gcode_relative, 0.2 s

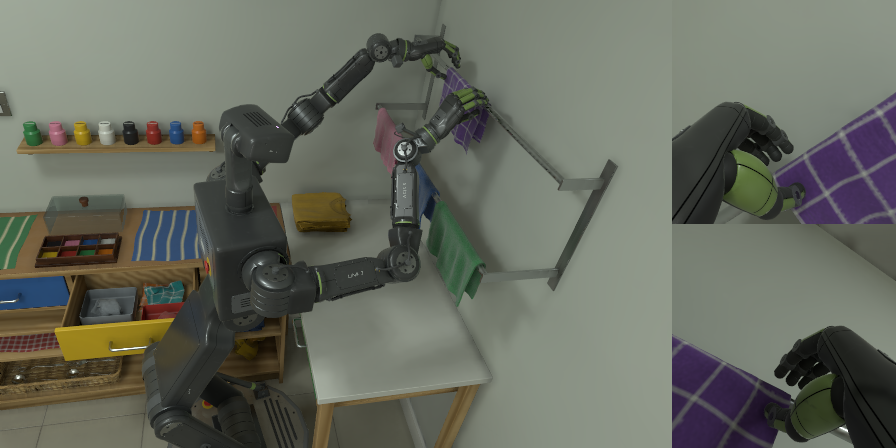R 654 -7 887, 100 -4 5, -5 0 100, 27, tips 15 27 124, 21 69 125, 4 69 125, -12 71 122, -28 73 110. L 705 206 899, 73 -22 -64, -62 18 -77, 32, tips 15 -23 125, 21 -70 125, 4 -70 125, -13 -71 122, -28 -73 109. Base. Camera -199 -962 1383, 36 71 -60, 92 -39 10

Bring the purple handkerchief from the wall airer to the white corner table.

T1 G91 G1 X5.0 Y-0.7 Z0.1 A0.0 B0.0 C0.0 S30.1
T1 M100 (thumb) 0.0 -3.9 0.5
T2 G91 G1 X3.2 Y-0.9 Z-3.6 A0.0 B0.0 C0.0 S31.5
